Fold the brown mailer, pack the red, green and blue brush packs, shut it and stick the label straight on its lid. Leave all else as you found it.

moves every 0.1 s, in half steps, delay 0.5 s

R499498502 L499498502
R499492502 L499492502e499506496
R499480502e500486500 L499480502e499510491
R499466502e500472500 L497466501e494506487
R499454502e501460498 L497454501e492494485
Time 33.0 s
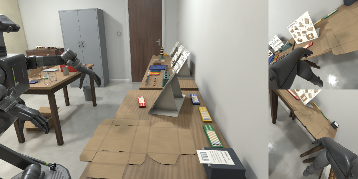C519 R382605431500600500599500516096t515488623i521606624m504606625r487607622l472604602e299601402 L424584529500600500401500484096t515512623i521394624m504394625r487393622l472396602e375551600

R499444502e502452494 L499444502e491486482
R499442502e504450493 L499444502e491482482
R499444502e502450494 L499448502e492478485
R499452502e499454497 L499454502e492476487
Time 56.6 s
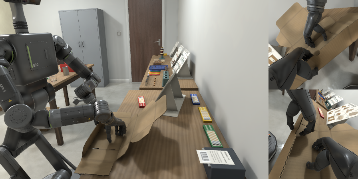C519 R467631454497600503543499590055t515512624i521582625m504583625r488583622l472585610e388579408 L449629477498600495403500525035t517476623i521427625m504423624r488421622l472419609e420585565

R496514501t497497500 Lm499496502r500501500l500501500
R494506498 Lt500491500i500504500m499500501r500506500l500507500
R493484496 Lr500507500
R490452491t501499499
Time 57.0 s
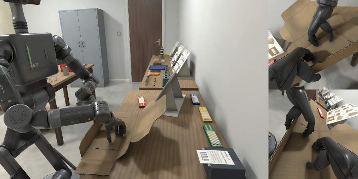C519 R467631454497600503543499590055t515513624i521582625m504583626r488583622l472585610e388579408 L450631477500599489401501512059t515493624i521417626m505422624r488417622l472414609e418587565

R490424478501508503500t502503500i500495500m500494499r500495500l500497499 Lt500496500
R485416461504526501500t502509500i500489501m499487499r500489500l500491499 L499516510
R475422448504540501500t501512500i500489500m499487498r500489500l500490500
R460428443505544504500t501510500i500495500m500494499r500495500l500495500 Lt500499500i500499500
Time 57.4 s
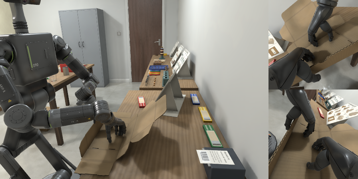C519 R467631454497600502542499591057t513511625i521582625m504584626r488583622l472585610e388579408 L451631477500599488401501512058t515493624i521418626m505422624r488419622l472417609e418587565

R446440440505544504500t501503500i500497500m500496500r500497500l500496500 Lt500501500i500498500
R435454443505546504500t500499500i500499500m501500500 L499516508m500497502
R430472445505546504500t501506498i500494499m500497499 Lt500502500i500498500
R428492449506542502500t500501500i500499500m500499500e397494462
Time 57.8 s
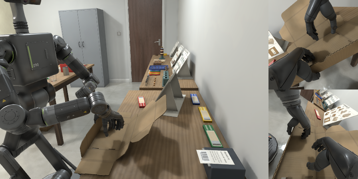C519 R465618449496600504550499587050t514513625i521577625m504579626r488578622l472580609e385576401 L451631477500599488401501512051t515488624i521421626m505424624r488423622l472421609e418587565

R437516456506538502500t500505500i500498500m500498500 Lt499502500
R452540467503536503500t501511498i500495499m500497500
R471560478503528503500t500499500i500502500m499500500
R492572491501514503500m500501500 Li500499500
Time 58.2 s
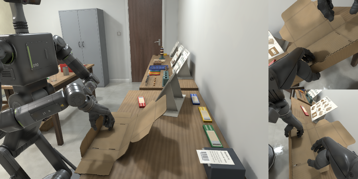C519 R453605436496600509575497566035t515521625i521571626m504572625r488571622l472573609e368574389 L451631477500599489401502512052t516489624i521420626m505424624r488423622l472421609e418587565

R516564497501500503500
R540540499505490504500
R556516502507480504500
R561504514506470502500
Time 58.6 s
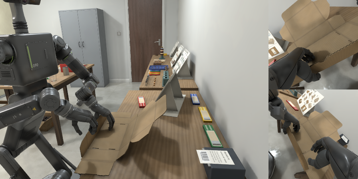C519 R440607427499599514591496540026t515527624i521567625m504569625r488571622l472573609e348573383 L451631477500599489401502512056t515492624i521419626m505423624r488424622l472421609e418587565

R556498529504462501500t499502500
R547498543504458501500
R537498554503454503500t499503500
R524498561501454503500
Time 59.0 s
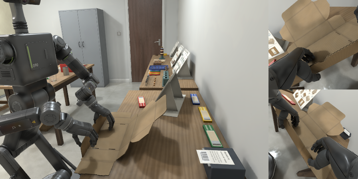C519 R442620425497599516593497537032t515523624i521570625m504570625r488571622l472573609e347577386 L451631477500599489401502512056t515492624i521418626m505423624r488424622l472421609e418587565

R510498564501454503500t499504500
R495500566503452503500 Lm499496502
R484500560503456503500
R474498555501464503500
